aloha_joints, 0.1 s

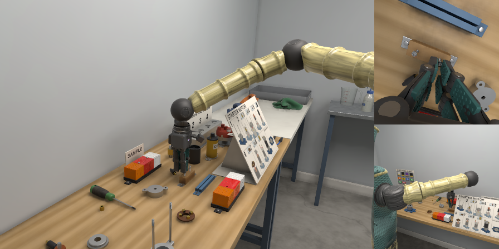R joints 98 44 59 93 95 65 -140, 794 -273 923, 0 0 -100, -10 99 0, 8. Torso joints 770. Camera 284 647 1435, 45 -84 -31, -88 -48 3
[1.713, 0.769, 1.035, 1.620, 1.658, 1.131, -2.442, 0.07, 0.770]

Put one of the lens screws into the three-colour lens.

[1.723, 0.773, 1.037, 1.625, 1.664, 1.140, -2.443, 0.05, 0.770]
